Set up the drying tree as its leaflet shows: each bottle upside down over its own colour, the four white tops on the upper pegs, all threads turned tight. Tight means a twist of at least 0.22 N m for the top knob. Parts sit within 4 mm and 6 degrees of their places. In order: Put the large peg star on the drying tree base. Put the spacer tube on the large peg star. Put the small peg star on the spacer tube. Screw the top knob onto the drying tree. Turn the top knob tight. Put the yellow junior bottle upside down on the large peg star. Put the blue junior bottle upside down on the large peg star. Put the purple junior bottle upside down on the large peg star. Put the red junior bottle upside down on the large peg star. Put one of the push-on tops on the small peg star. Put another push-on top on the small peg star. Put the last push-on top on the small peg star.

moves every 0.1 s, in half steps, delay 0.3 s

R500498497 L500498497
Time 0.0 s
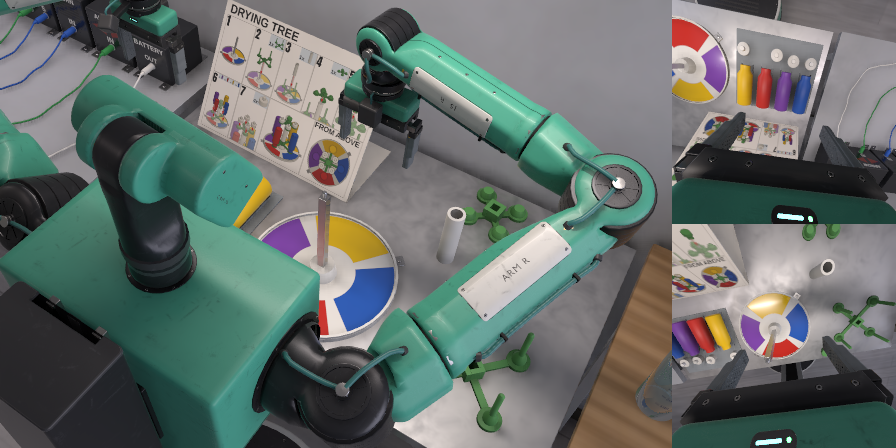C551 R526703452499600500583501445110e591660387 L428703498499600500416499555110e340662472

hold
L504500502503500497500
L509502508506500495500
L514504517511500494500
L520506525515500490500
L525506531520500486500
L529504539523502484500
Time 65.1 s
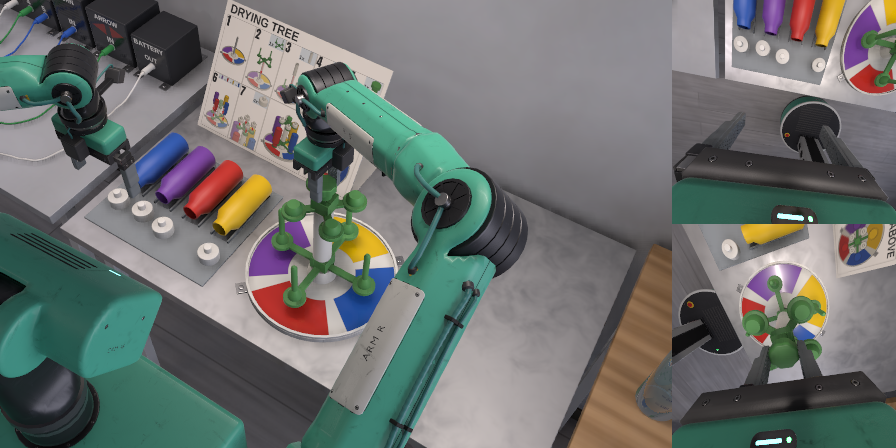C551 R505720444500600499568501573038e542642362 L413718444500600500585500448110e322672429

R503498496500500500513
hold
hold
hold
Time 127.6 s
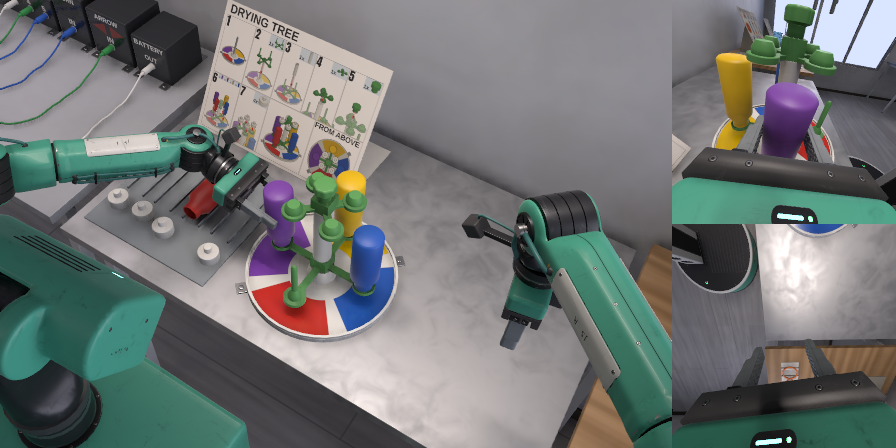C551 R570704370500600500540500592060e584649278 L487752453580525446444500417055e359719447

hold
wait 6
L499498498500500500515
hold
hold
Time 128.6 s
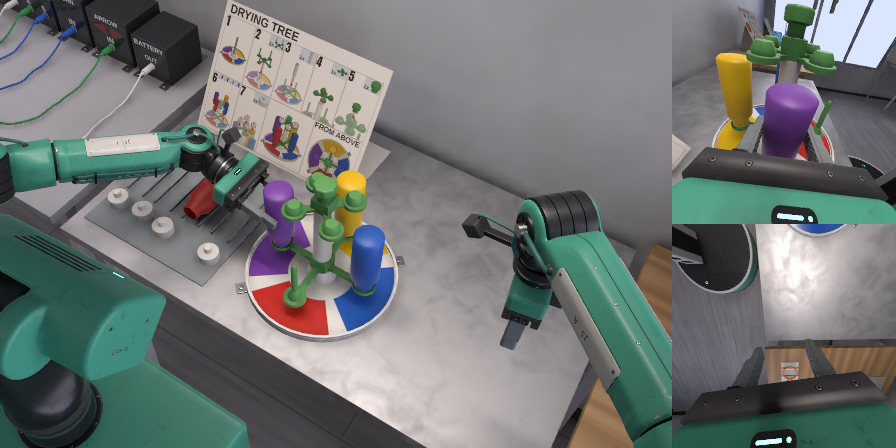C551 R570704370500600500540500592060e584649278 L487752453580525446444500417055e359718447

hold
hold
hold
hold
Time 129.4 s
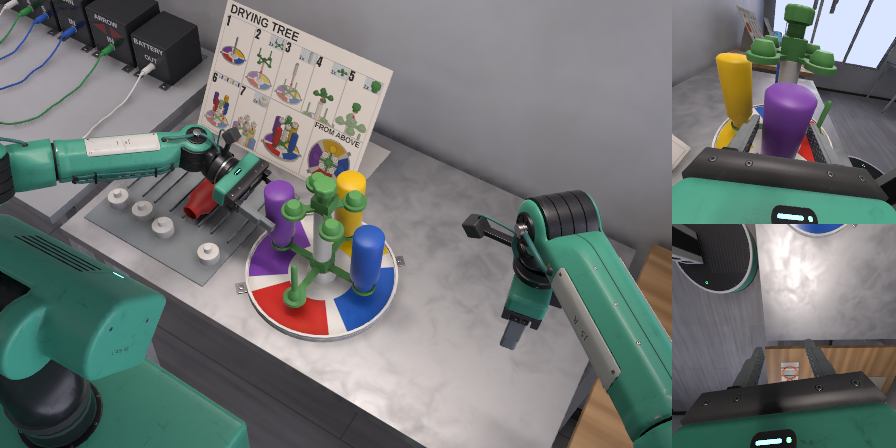C551 R570704370500600500540500592060e584649278 L487752453580525446444500417070e359718447

L455486530498492508500
L465492524495488516500
L472500520495484524500
L472502520495480528500
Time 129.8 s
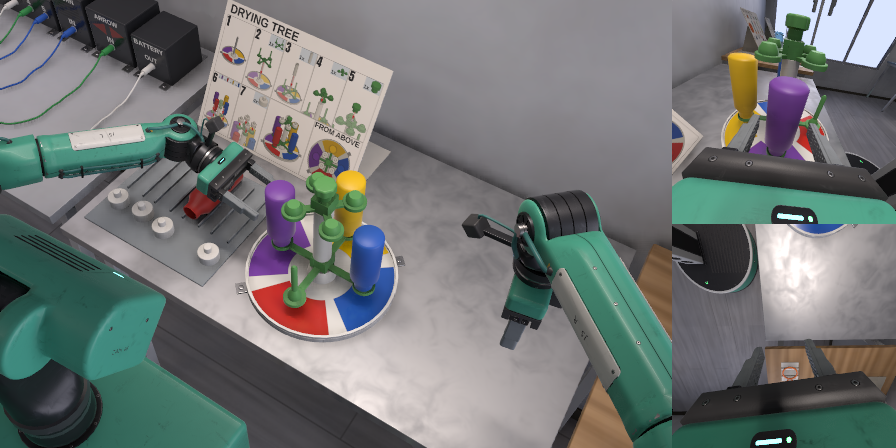C551 R570704370500600500540500592060e584649278 L478750460581526447445499416070e354717446

L472502520493478529500
L475502521493478529491
L476504523494478531500
L476506523494478531500
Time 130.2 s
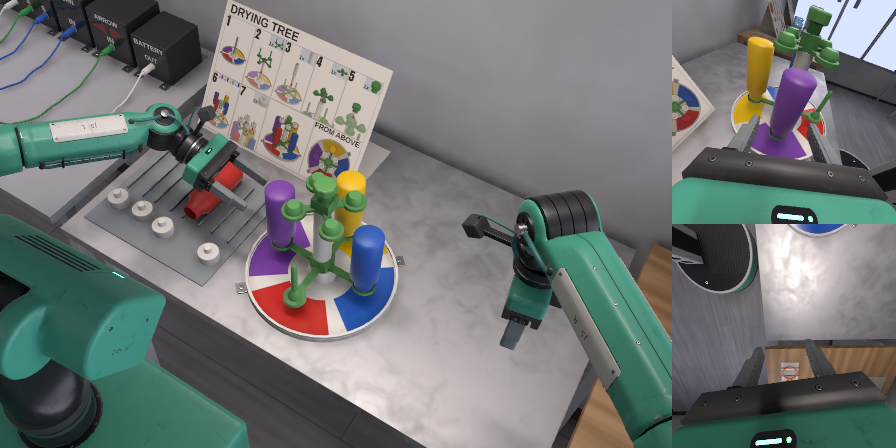C551 R570704370500600500540500592060e584649278 L472750464581539456458487410070e347710445

L478506522494478531500e498458505
L480508521493480529500
L480506521493478529500
L480508521494478531500
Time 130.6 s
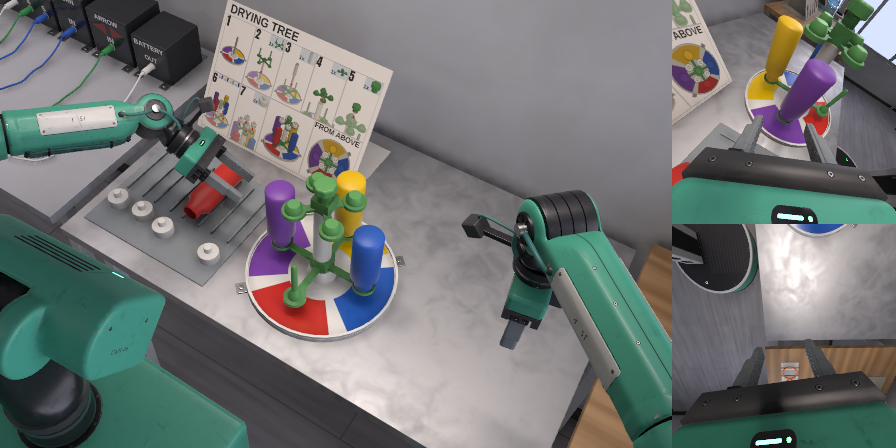C551 R570704370500600500540500592060e584649278 L467752470577555467478475406061e344702445

L481508520494478531500
L481510520494478531500
L481510520493478529500
L483510519492478530500
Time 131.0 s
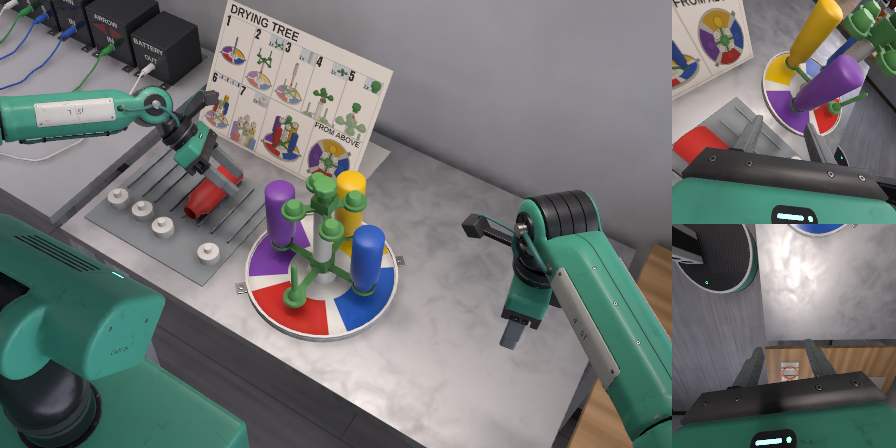C551 R570704370500600500540500592060e584649278 L463754475567570476500468405061e344695446

L483510519493478532500
L484510520494480531500
L483510519494480531500
L483512519494478531500
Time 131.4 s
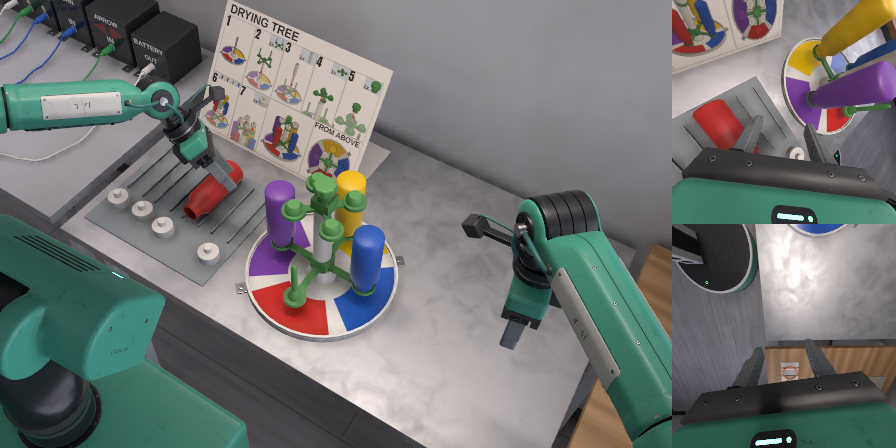C551 R570704370500600500540500592060e584649278 L458757480551584483526466410061e349688448

L483512519494478531500
L485510518493478529500e547480515
L487510517493478529500e548476512
L487510517494478531500e554484513
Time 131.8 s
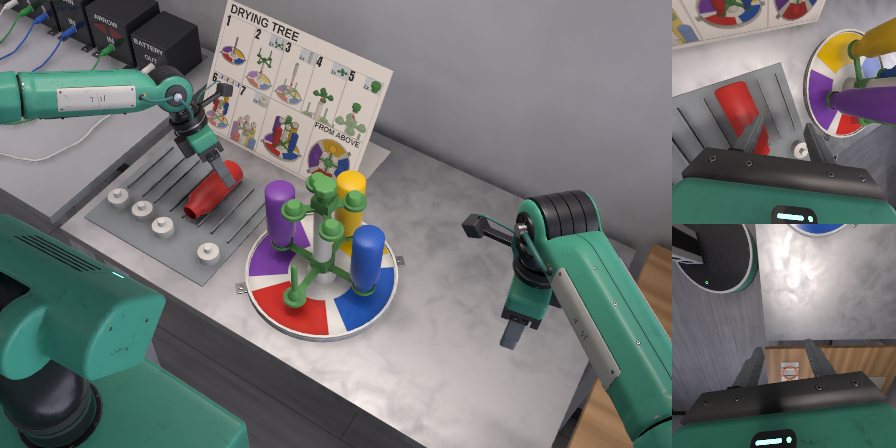C551 R570704370500600500540500592060e584649278 L455760484533593485547470417061e356683451

L485512518494478531500e553490512
L487512517493478529500
L486512515494478531500
L487510517494480531500
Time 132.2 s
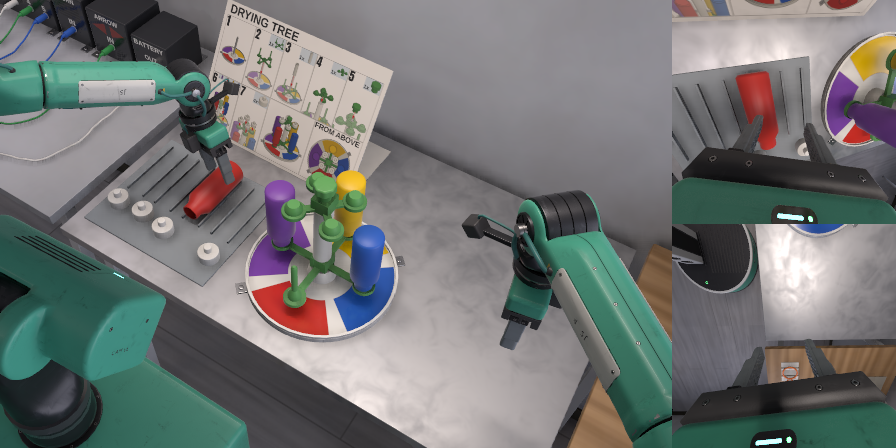C551 R570704370500600500540500592060e584649278 L452762488517597485564478426061e363680453

L487508514494482526500
L490508510495482524500
L492506509496486518500
L494504506498492513500
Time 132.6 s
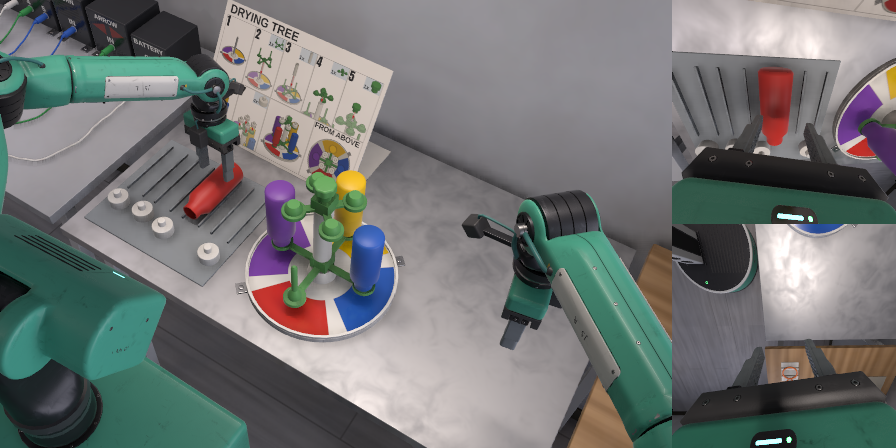C551 R570704370500600500540500592060e584649278 L449765493496598481579492440061e377679455

L497502502498496508500
L497500502498496505500
hold
hold
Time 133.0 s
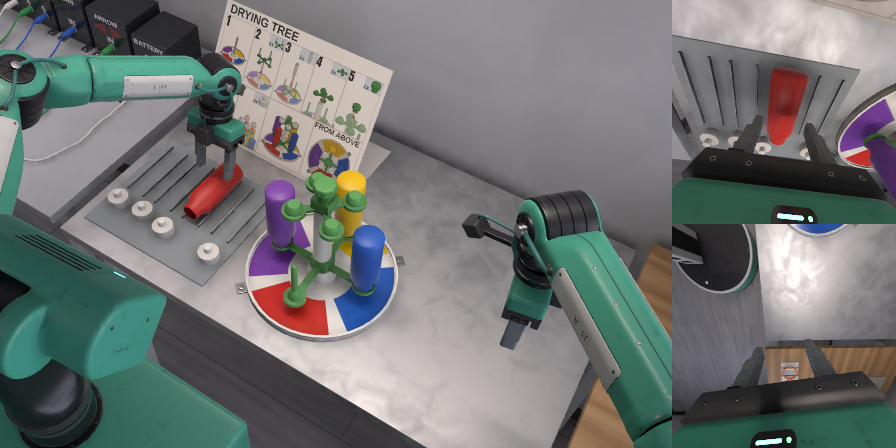C551 R570704370500600500540500592060e584649278 L448766494488597478584499446061e382679456

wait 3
L499512498
L499528498501502502500
L499550498
L499562498
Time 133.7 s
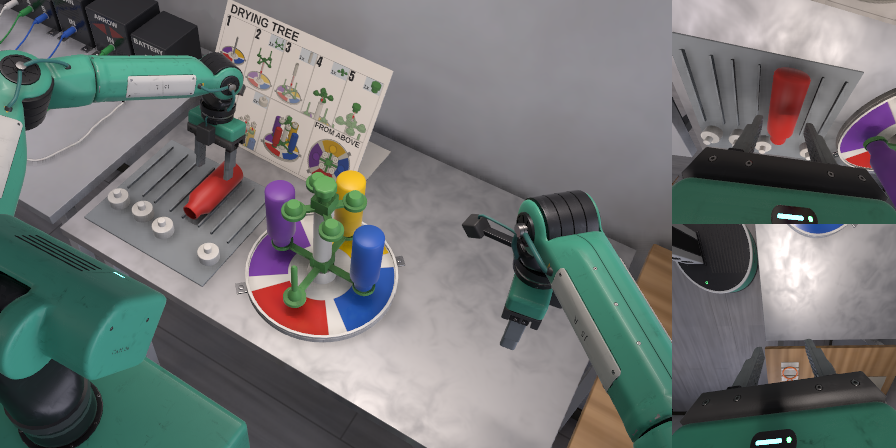C551 R570704370500600500540500592060e584649278 L447766495486597478585500447061e383680456

L497556499
L500536500
L499516498
L499502498
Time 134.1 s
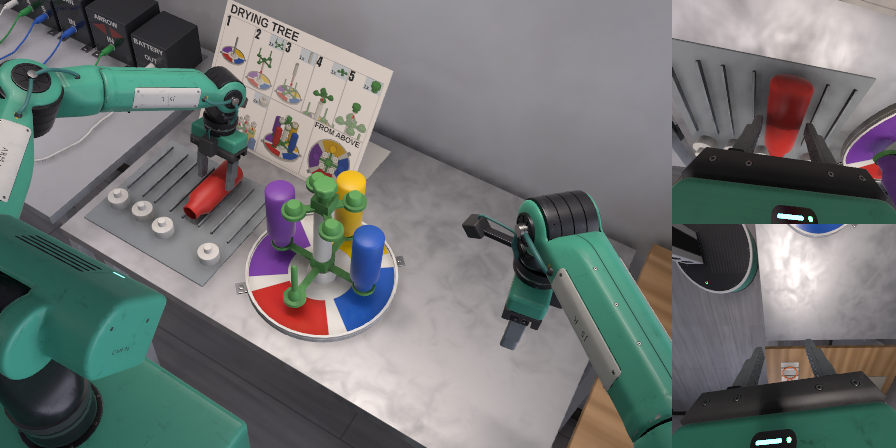C551 R570704370500600500540500592060e584649278 L448777495485596478584501446061e387686456

hold
L499498498500500500460
L499498498500500500460
L499500498500500500460
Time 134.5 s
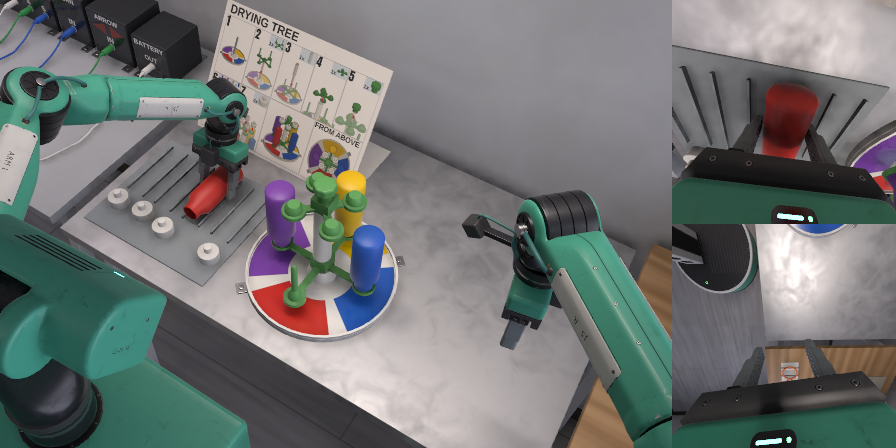C551 R570704370500600500540500592060e584649278 L448781495485596478584501446061e387688456

L497498499502500499490
L497498499502500499490
L497498499500500500490
hold
